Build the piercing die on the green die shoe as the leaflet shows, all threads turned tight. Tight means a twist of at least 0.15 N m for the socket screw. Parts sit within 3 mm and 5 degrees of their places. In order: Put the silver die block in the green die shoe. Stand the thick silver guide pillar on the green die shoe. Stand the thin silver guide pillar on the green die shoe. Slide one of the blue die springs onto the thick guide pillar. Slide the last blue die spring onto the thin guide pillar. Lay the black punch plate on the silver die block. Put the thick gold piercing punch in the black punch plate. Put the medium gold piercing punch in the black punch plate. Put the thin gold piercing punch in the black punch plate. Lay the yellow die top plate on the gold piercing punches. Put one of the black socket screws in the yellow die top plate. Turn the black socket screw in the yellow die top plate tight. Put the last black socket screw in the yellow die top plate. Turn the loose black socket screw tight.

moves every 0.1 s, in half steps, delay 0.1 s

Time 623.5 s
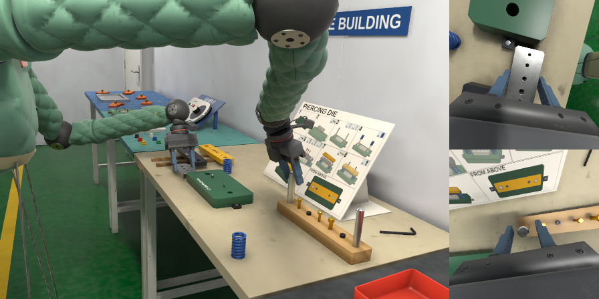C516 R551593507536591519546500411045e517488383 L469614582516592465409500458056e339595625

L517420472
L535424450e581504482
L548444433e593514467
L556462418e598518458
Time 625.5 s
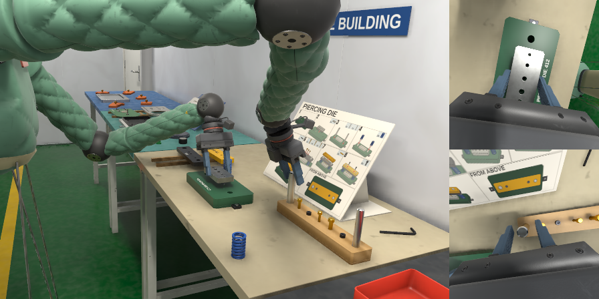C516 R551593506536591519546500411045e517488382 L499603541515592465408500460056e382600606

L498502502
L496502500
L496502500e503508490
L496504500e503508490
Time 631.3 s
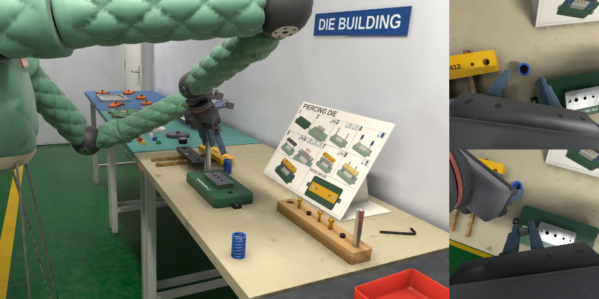C516 R490585564524591533581500441019e521483439 L503597588540592502506499400058e369597616

R497500494
R499504494
R499506494
R500506496
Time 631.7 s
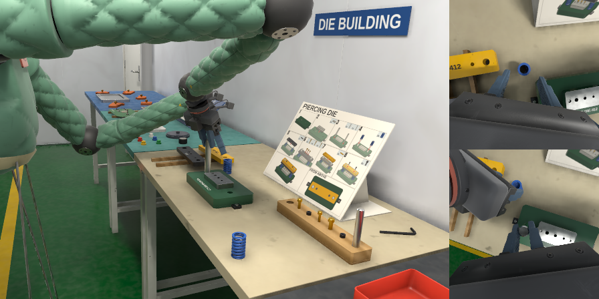C516 R490586563524591533581500441019e521484439 L503597588540592502506499400058e369597616

R498506498
R498506498
R498506496
R498506496
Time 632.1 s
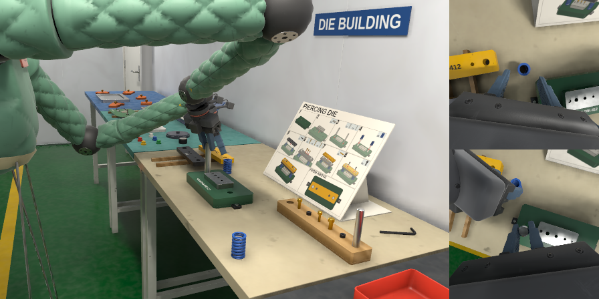C516 R490588563524591533581500441019e521485439 L503597588540592502506499400058e369597616

R498506498
R498506498
R498506498
R498506496
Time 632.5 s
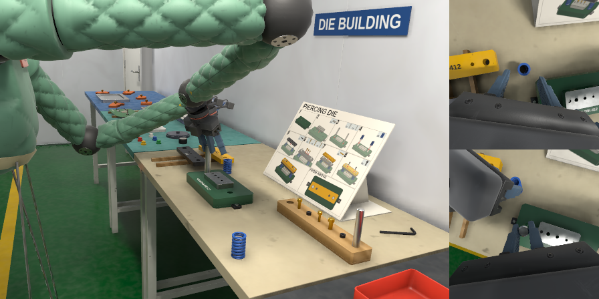C516 R490591564524591533581500441019e521488440 L503597588540592502506499400058e369597616

R498506496
R498506498
R498506498e501508506
R498504498e500510504
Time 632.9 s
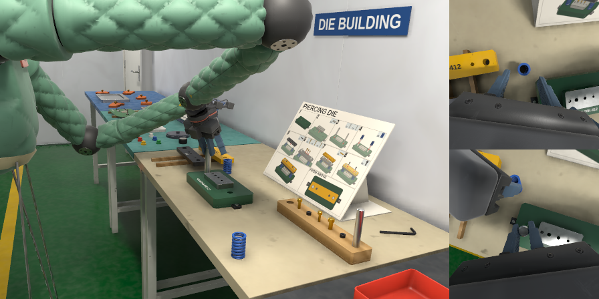C516 R490593564524591533581500441019e521489440 L503597588540592502506499400058e369597616

Re500508504
R500502496
R500496498
hold
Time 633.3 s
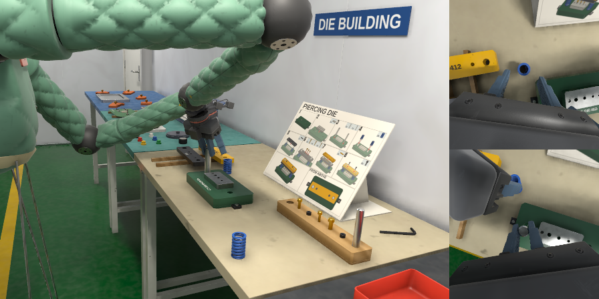C516 R490593563524591533581500441019e522489440 L503597588540592502506499400058e369597616

hold
hold
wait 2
R498498498502500500519
hold
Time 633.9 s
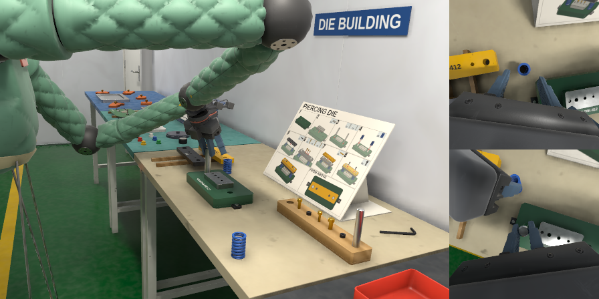C516 R490593564524591533581500441019e522489440 L503597588540592502506499400058e369597616

hold
hold
hold
hold
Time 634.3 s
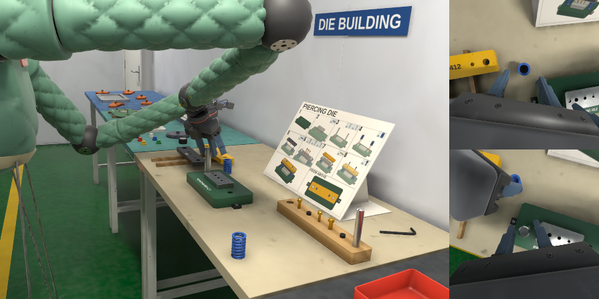C516 R490593564524591533581500441038e522489440 L503597588540592502506499400058e369597616

R497490494
R493474489
R490458479
R493450469500502500500
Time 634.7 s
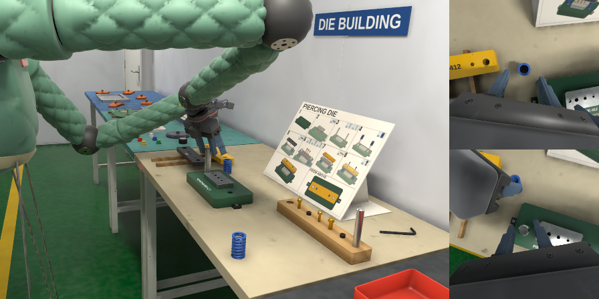C516 R490590563524591533581500441038e522487438 L503597588540592502506499400058e369597616

R507454453500506500500e500474458
R531464431500512500500e501478430
R550476413500516500500e501488407
R561486404498518500500e499496404
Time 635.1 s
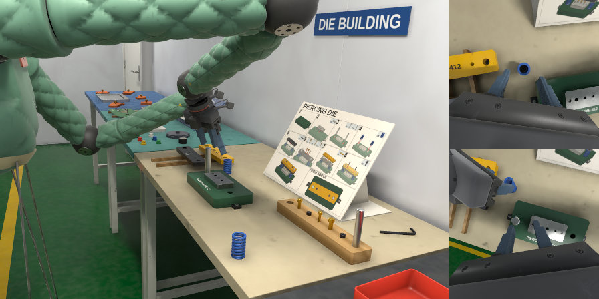C516 R493582552526591532577500437038e522482423 L503597588540592502506499400058e369598616

R563490405498518500500e496500402
R567492405500520500500e492502400
R563494405500520500500e488504403
R563494405500520500500e485502407
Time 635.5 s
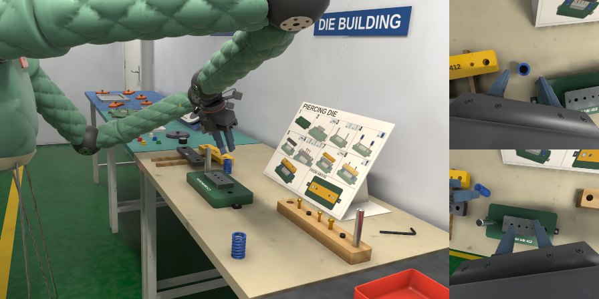C516 R506580534529591529569500428038e521481407 L503597588540592502506499400058e369597616

R563494407498520500500e483504409
R565492407498520500500e479506414 L498498500
R563494407498518500500e476506420
R563494407500518500500e474506418
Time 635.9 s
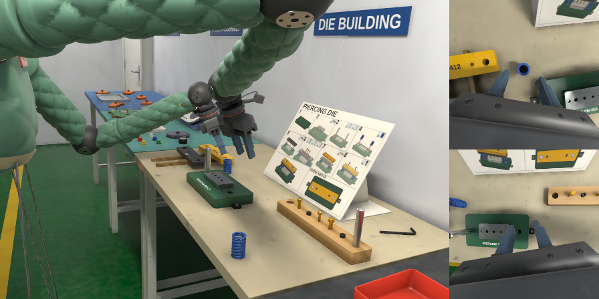C516 R521579513533592523557500418038e515481381 L503597588540592502506500400058e369598616

R563492407500520500500e472508422
R561492408500520500500e471508430
R563494405498520498500e469510431
R563492407498520498500e469510435
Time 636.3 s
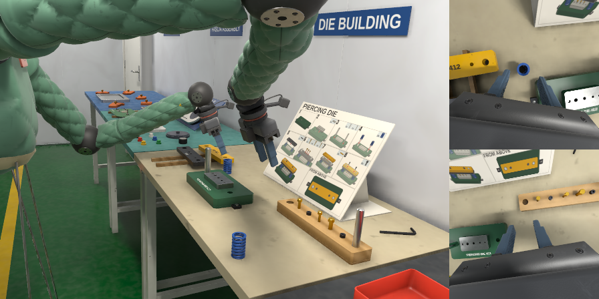C516 R534579496535592519547501412038e510482367 L503597588540592502506500400058e369598616

R561492410500518500500e470510445
R563492409500520500500e471510447
R561492408500520500500e471512453
R563492405498520498500e471512455
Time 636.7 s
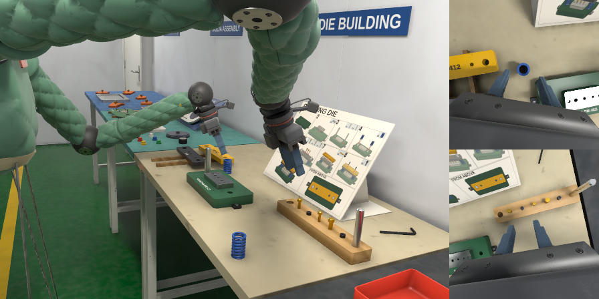C516 R549578474538592513532501405038e500484349 L503597588540592502506500400058e369598616

R561492410500518498500e474510462
R562494414500518500500e479512470
R560498416500518500500e481510474
R551506431498516500500
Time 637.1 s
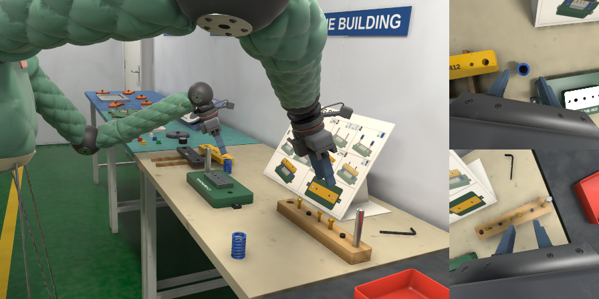C516 R563577455539592508519501402038e494486339 L503597588540592502506500400058e369597616

R543510446498512500500
R529512469500506498500
R515512485500504498500
R506506495
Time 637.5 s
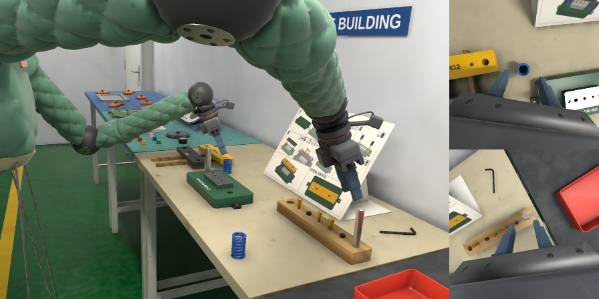C516 R572580445540592505512500401038e492489337 L503597588540592502506500400058e369597616

hold
hold
hold
hold
hold
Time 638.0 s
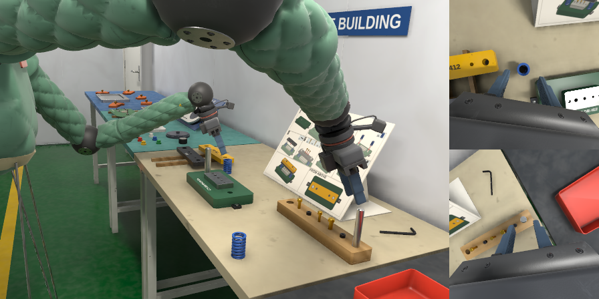C516 R573581445540592505512500401038e493489337 L503597588540592502506500400058e369597616

R494494503
hold
hold
hold
R504514502
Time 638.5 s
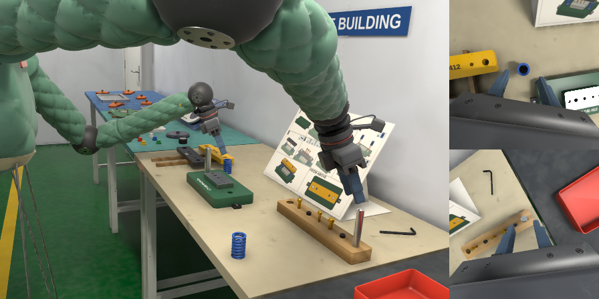C516 R572581445540592505512500401038e493489337 L503597588540592502506500400058e369597616

R512532503e520524522
R518544504e522532524
R520546504e525522530
R515538505
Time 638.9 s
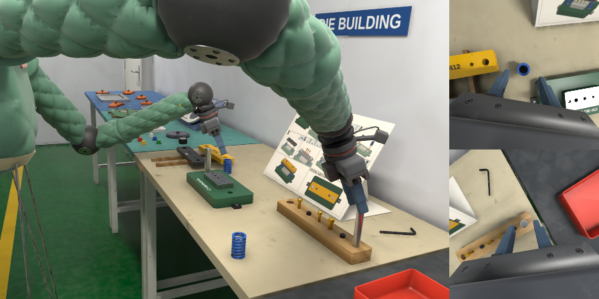C516 R576589446540592505512500401038e495493340 L503597588540592502506500400058e369598616

R510526501
hold
R498500500
hold
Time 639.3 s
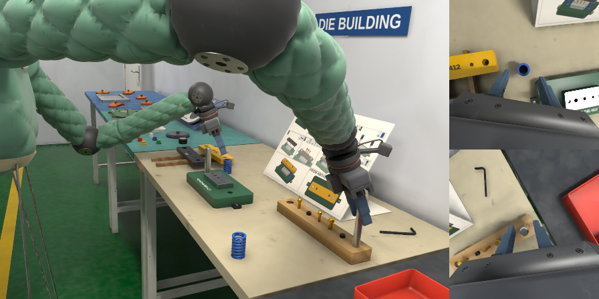C516 R578593446540592505512500401038e496494342 L503597588540592502506500400058e369598617

hold
R498496500500498500462
hold
R498496500500500500500
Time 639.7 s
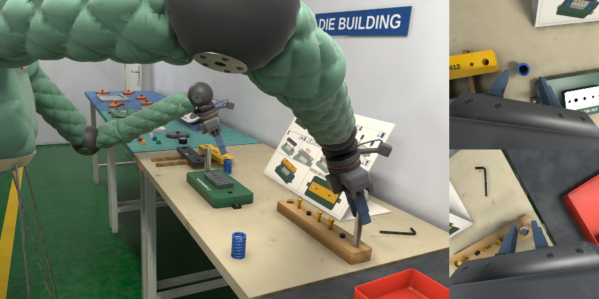C516 R578593446540592505512500401015e496494342 L503597588540592502506500400058e369598617

hold
R496494500 L498500500
R496480500 L504514502
R496462502 L510530503
R496448502 L514542503
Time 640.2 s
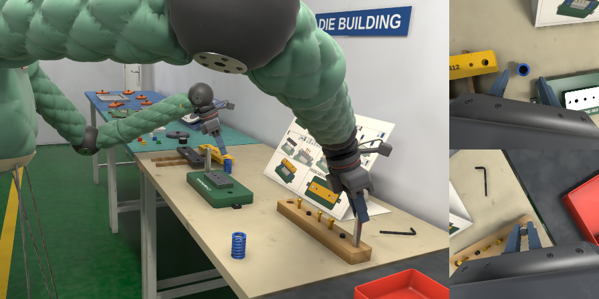C516 R578592446540592505512500401015e496494341 L504598588540592502506500400058e369598616

R491440507 L517544504
R474432527500494500500e505480508 L514538503
R457430548500490500500e512474519 L510526503
R438444568500486500500e519480526 L504512502
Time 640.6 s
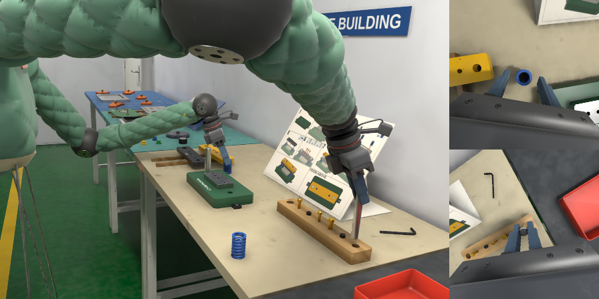C516 R576581448540592506514500401015e495491339 L507607589540592502506500400058e369600614

R426464582500482500500e523488532
R422482586500482500500e530492541
R420492588500482500500e535492551 L498500500
R420498590500480500500e538488557
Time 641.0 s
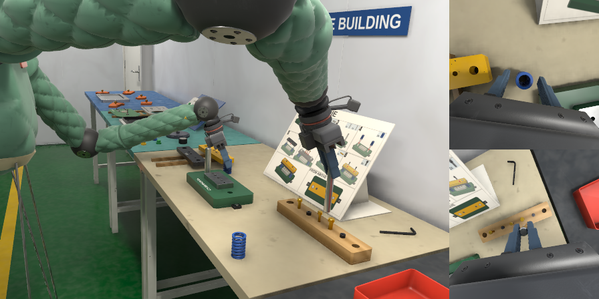C516 R560573466539592511526500404015e499487346 L508609589540592502506500400058e369600614

R420502588500480500500e538492559
R416506591500480500500e540498564
R418506588500482500500e541500568
R420506588500482500500e542498576
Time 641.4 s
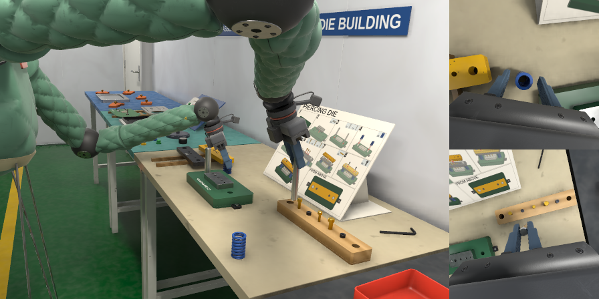C516 R543575484537592516540500408015e506485358 L508609589540592502506500400058e369600614

R418506590500480500500e542498582
R418506588500480500500e540500584
R418508588502482500500e539506587
R422510584502482500500e535506589
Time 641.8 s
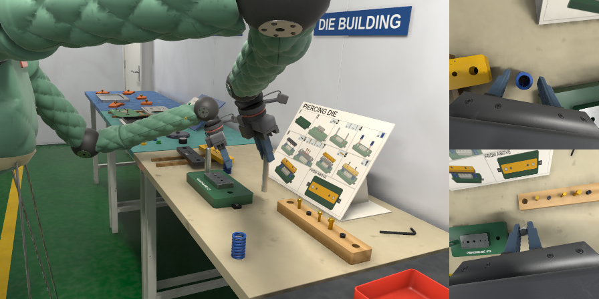C516 R527577502535592521552500414015e513485374 L508609589540592502506500400058e369600614

R422512584500482500500e534506597
R431516573500484500500e528510586
R444520560500488500500e523516572
R463520538500492500500e515520553
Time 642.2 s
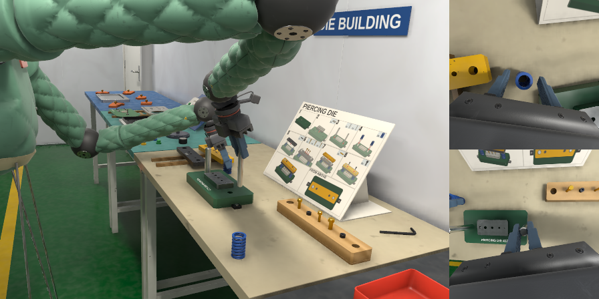C516 R513580517532591524561500420015e518485387 L508609589540592502506500400058e369600614

R480520520500494500500e509520535
R490510505e505510514
R496500498
R498496498
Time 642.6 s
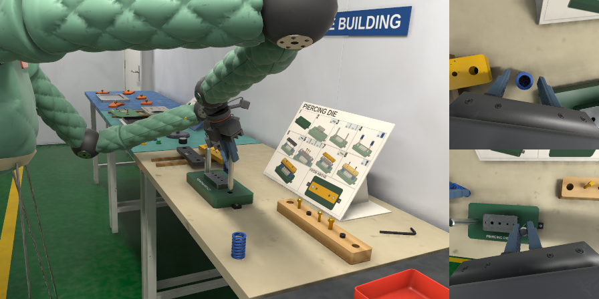C516 R508585522531592526564500423015e520488394 L508609589540592502506500400058e369600614

hold
hold
hold
L498496502
R498496498 L496496502
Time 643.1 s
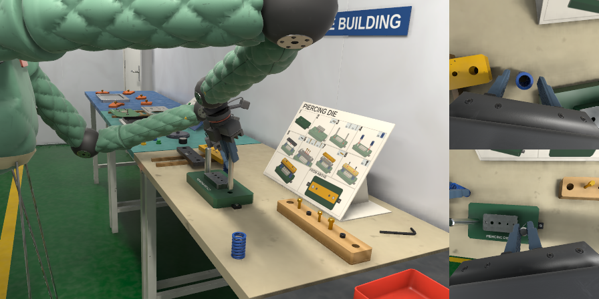C516 R509585522531592526564500423015e520488394 L508609589540592502506500400058e369599614

hold
hold
R498498500
hold
R498498502
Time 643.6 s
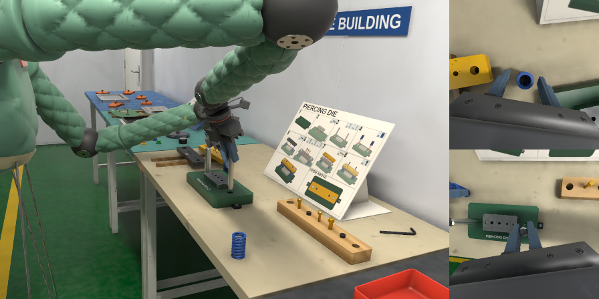C516 R509585522531592526564500423015e520488394 L508609589540592502506500400058e369599614

R498502502500502500500
R498506502
R498508500
R498506500
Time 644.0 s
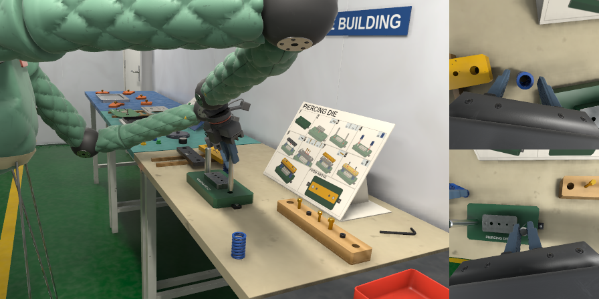C516 R509586522531592525563500423015e520489394 L508609589540592502506500400058e369599614

R498506498
R498506498
R498508498
R498510500
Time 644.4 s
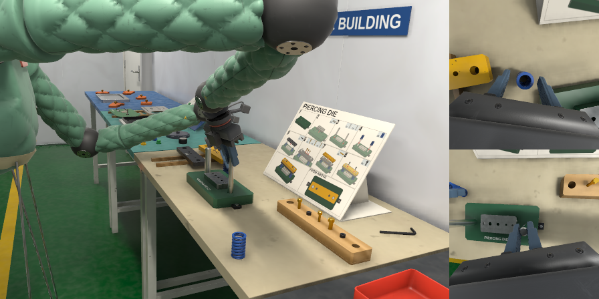C516 R509588522531592526563500423015e520491394 L508609589540592502506500400058e369599614

R498508500
R498506500
R498506500
R498508500
